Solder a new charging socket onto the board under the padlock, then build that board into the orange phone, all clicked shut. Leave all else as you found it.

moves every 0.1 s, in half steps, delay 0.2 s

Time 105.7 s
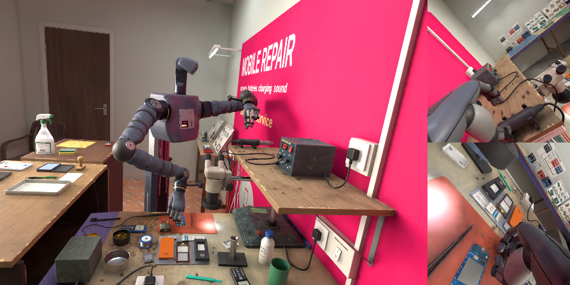C512 R467654497479598496519500402000t517537606i519557608m506543574r490540566l478539560e412569485 L546541552504594466490534593046t515484625i523423625m506422625r490459566l479461559e566517668

R520522505500494500500e522510503
R509518503e512508502
R500514500
R500506500
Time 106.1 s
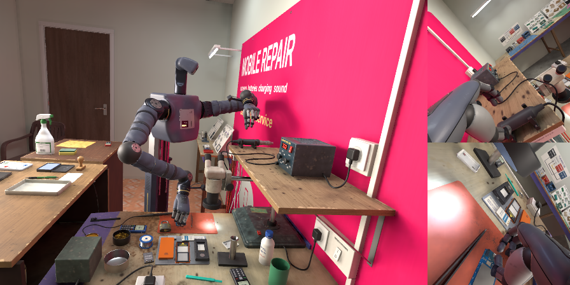C512 R472658498479598495524500403000t517537606i519557608m506543574r490540566l478539560e417572485 L547542552504594466490534593046t515484625i523423625m506422625r490459566l479461559e566517668

hold
hold
Rt500504500i500496500
Ri500495500
Rt500504500
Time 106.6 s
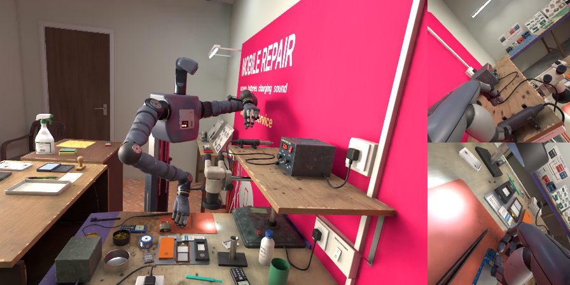C512 R472659498479598495524500403000t517537606i519557608m506543574r490540566l478539560e417572486 L546542552504594466490534593046t515484625i523423625m506422625r490459566l479461559e566517668

Rt500499500i500499500
Rt501502498i501498498m500500499r500500499l501500499
Rm500500497r500500497l501500497
Ri500497499
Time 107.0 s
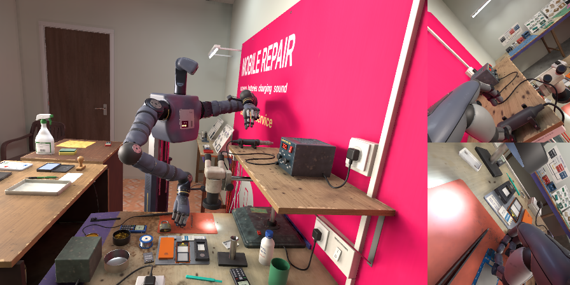C512 R472659498480598495524500403000t517539607i519554608m506543574r490540566l478539559e417572486 L546542552504594466490534593046t515484625i523423625m506422625r490459566l479461559e566517668

Rm500500497r500500497
Rm500500497r499501498l500501498
Rt500503499r499501498
hold
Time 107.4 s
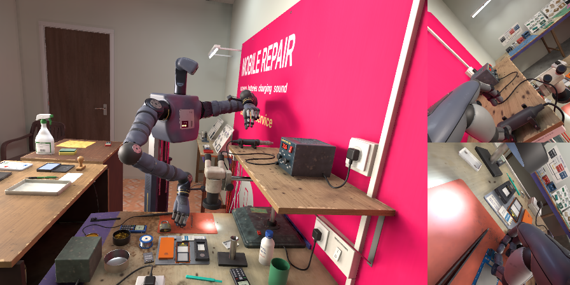C512 R472659498480598495524500403000t518538606i519554608m507543570r490540562l479539556e417572486 L546542552504594466490534593046t515484625i523423625m506422625r490459566l479461559e566517668

hold
R500498500
R500494500
R500492500
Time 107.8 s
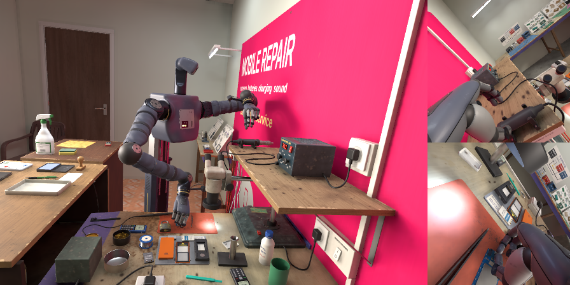C512 R472659498479598495524500403000t518539607i519554608m507543569r490541561l479540555e417572486 L546542552504594466490534593046t515484625i523423625m506422625r490459566l479461559e566517668

R500492500
R500494500
hold
hold
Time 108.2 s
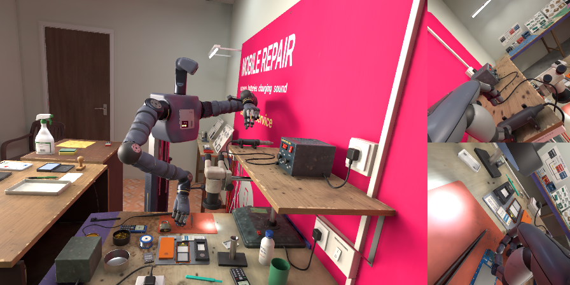C512 R472657498480598495524500403000t517539607i519554608m507543569r490541561l479540555e417572485 L546542552504594466490534593046t515484625i523423625m506422625r490459566l479461559e566517668

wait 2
R498500499500502500500
R497502501500504500500
R497502501500506500500
hold
R498500499500504500500
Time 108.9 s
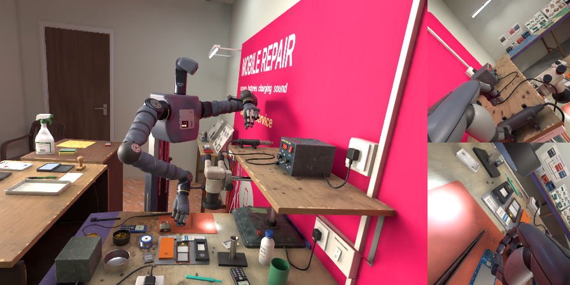C512 R471657498479598495522500402000t517539607i519554608m507543569r490541561l479540555e417572485 L546542552504594466490534593046t515484625i523423625m506422625r490459566l479461559e566517668

R497502501500504500500
R497502501500504500500
R500502500
R500504500
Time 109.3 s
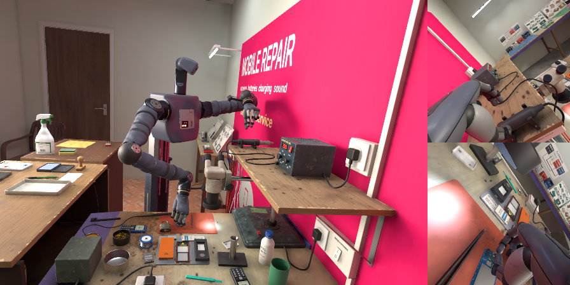C512 R471658498479598496519500402000t517539607i519554608m507543569r490541561l479540555e417572486 L546542552504594466490534593046t515484625i523423625m506422625r490459566l479461559e566517668

hold
hold
hold
R500500500500504500500
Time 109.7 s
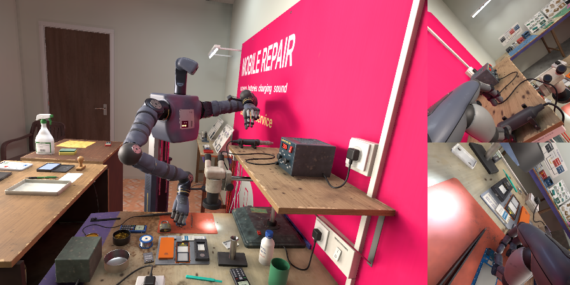C512 R471658498479598496518500402000t517539607i519554608m507543569r490541561l479540555e417573486 L546542552504594466490534593046t515484625i523423625m506422625r490459566l479461559e566517668

R501500498500506500500
R501500498500506500500
R500500500500506500500
hold
R500500500500502500500
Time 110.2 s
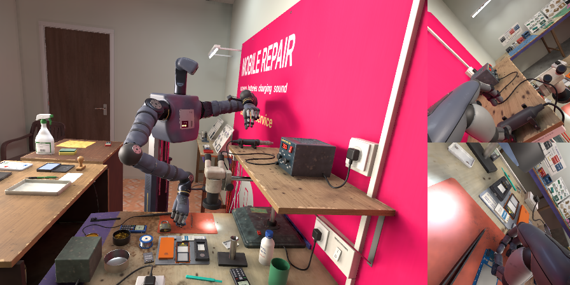C512 R471658498479598497514500401000t517539607i519554608m507543569r490541561l479540555e418573486 L546542552504594466490534593046t515484625i523423625m506422625r490459566l479461559e566517668

hold
hold
Rt500502499i500498499
Rt500501500i500499500
Rt500499500i500501500
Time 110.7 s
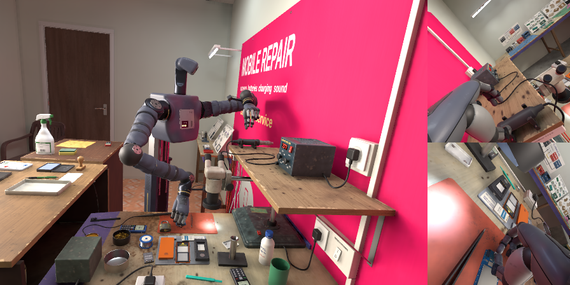C512 R471658498479598497512500401000t517539607i519554608m507543569r490541561l479540555e418573486 L546542552504594466490534593046t515484625i523423625m506422625r490459566l479461559e566517668

Rt500498500i500502500
Rt500497500i500503500
Rt500499500i499503500m500500502r500500502l500500501
Rl500500502
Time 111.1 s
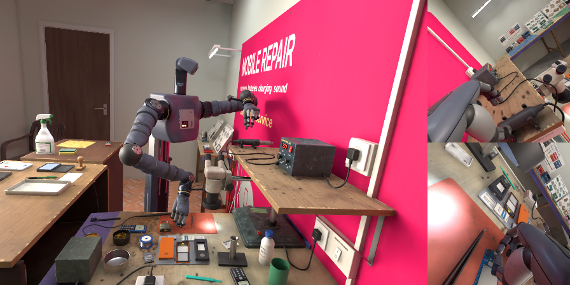C512 R471658498479598497513500401000t517537607i519555608m507543569r490541561l479540555e418573486 L546542552504594466490534593046t515484625i523423625m506422625r490459566l479461559e566517668

Ri500501499m500500502
Rm500500502r500500502l500500502
Rm500500502r500500502
Rm500500502
Rm500500502r500500501
Rr500499501l501499501
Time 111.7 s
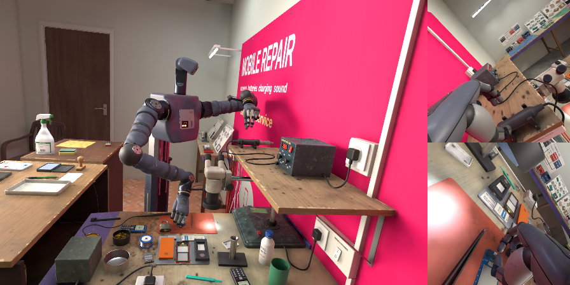C512 R471658498479598497513500401000t517537607i519557608m507543573r490541565l478540558e418573486 L546542552504594466490534593046t515484625i523423625m506422625r490459566l479461559e566517668

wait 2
R500500500499500496500
R500500500501498492500
R499500502501498492500
R499500502501500492500
R502500501503498491500
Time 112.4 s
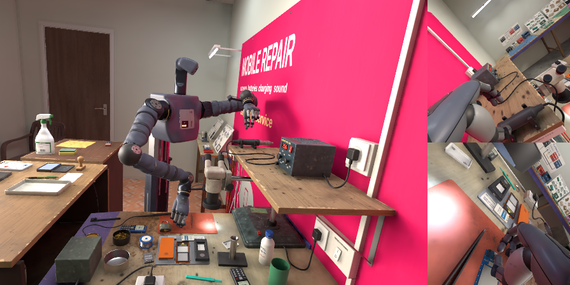C512 R471658498483598497513500401000t517537607i519557608m507543574r490540566l479539559e416573486 L546542552504594466490534593046t515484625i523423625m506422625r490459566l479461559e566517668

R502500501503498491500
R500500500501498492500
R500500500501498492500
R502500501501500492500
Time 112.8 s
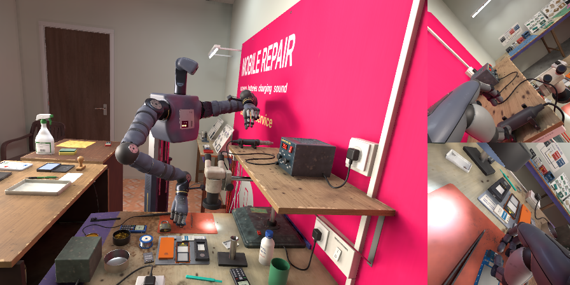C512 R472658498489599499514500401000t517537607i519557608m507543574r490540566l479539559e413572486 L546542552504594466490534593046t515484625i523423625m506422625r490459566l479461559e566517668

R502498501501500492500
R500498500501498490500
R500500500501498490500
R500504500
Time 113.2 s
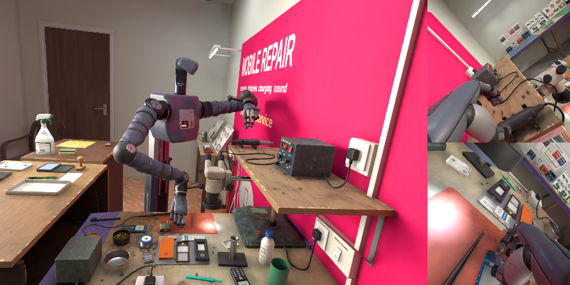C512 R472658498495600499515500401000t517537607i519557608m507543574r490540566l479539559e410571486 L546542552504594466490534593046t515484625i523423625m506422625r490459566l479461559e566517668

R500506500501500496500
hold
hold
Rt500500499
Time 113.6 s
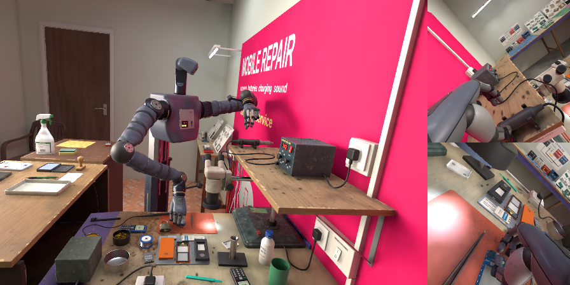C512 R472659498500600500516500401000t517537607i519557608m507543574r490540566l479539559e409571486 L546542552504594466490534593046t515484625i523423625m506422625r490459566l479461559e566517668

hold
hold
Rt500504500i500495500
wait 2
Rt500500499i500499499
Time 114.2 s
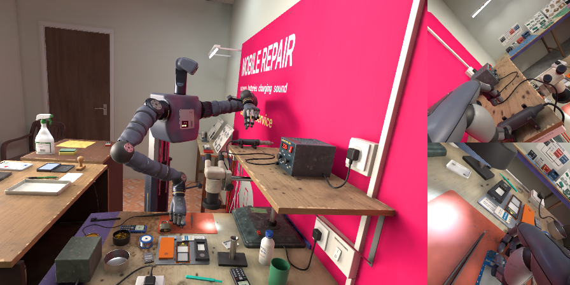C512 R473659498500600500516500401000t517539607i519555608m507543574r490540566l479539559e409571486 L546542552504594466490534593046t515484625i523423625m506422625r490459566l479461559e566517668

Rt501501498i501497498m500500499r500500498l500500499
Rm500500497r500500497l500500498
Rt501503499l500500497
Rt500503499m500500497r500500497
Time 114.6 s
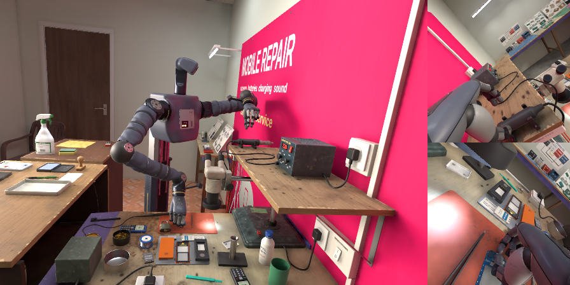C512 R473659498500600500516500401000t518538606i519554608m507543573r490540564l479539558e409571486 L546542552504594466490534593046t515484625i523423625m506422625r490459566l479461559e566517668

Rm500500498r500501498l500501498
Rm500501498
hold
hold
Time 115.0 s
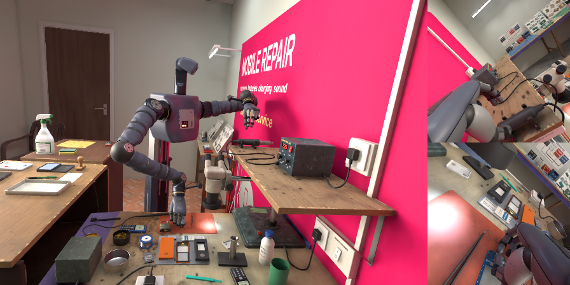C512 R473659498500600500516500401000t518538606i519554608m507544569r490541561l478540555e409571486 L546542552504594466490534593046t515484625i523423625m506422625r490459566l479461559e566517668

R500500500500498500500
R498498499500496500500
R496498499500496500500
R499500497500496500500
hold
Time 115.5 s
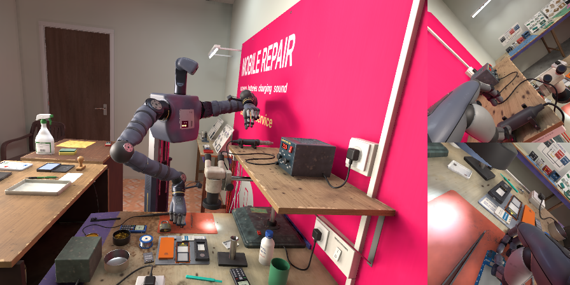C512 R472659498500600500518500402000t518538606i519554608m507544569r490541561l478540555e408571486 L546542552504594466490534593046t515484625i523423625m506422625r490459566l479461559e566517668

R500500500
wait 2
R498500499
R498502499
hold
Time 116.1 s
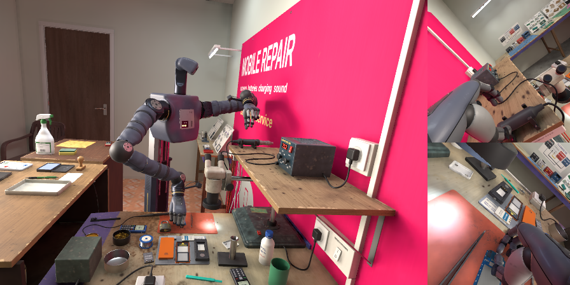C512 R472659498500600500519500402000t518538606i519554608m507544569r490541561l478540555e408571486 L546542552504594466490534593046t515484625i523423625m506422625r490459566l479461559e566517668

hold
hold
hold
hold
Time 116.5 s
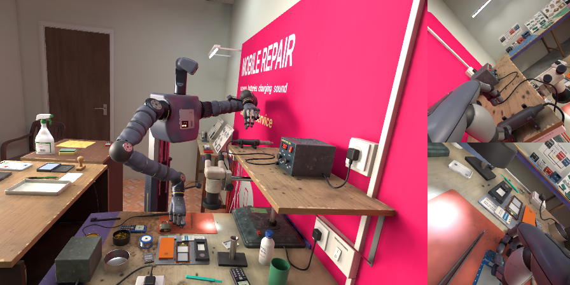C512 R472659498500600500519500402000t518538606i519554608m507544569r490541561l478540555e408571486 L546542552504594466490534593046t515484625i523423625m506422625r490459566l479461559e566517668

hold
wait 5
Rt500501499i500499499
Rt499500500i500499500
Rt500498500i500502500
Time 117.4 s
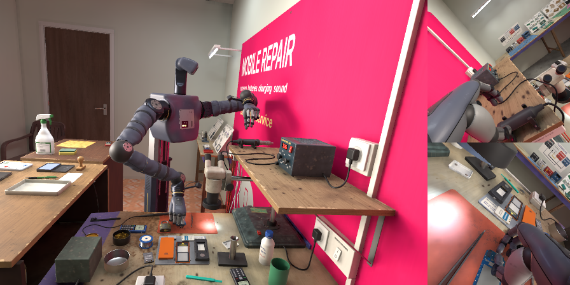C512 R472659498500600500519500402000t518538606i519554608m507544569r490541561l478540555e408571486 L546542552504594466490534593046t515484625i523423625m506422625r490459566l479461559e566517668

hold
Ri500503500
Rm500500503r500500502l500500502
Ri499501500m500499504
